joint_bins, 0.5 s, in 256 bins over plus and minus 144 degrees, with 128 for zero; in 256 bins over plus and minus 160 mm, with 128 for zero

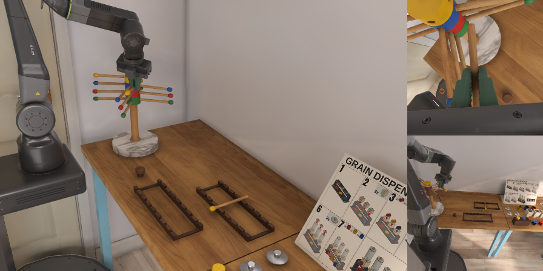R joints 8 7 100 27 68 -61, 411 -11 311, 17 40 -90, 71 -68 -17, 9. Torso joints 484. Camera -113 -1326 800, 48 76 -44, 85 -52 2

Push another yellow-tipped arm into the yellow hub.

122 124 133 128 125 133 0 128
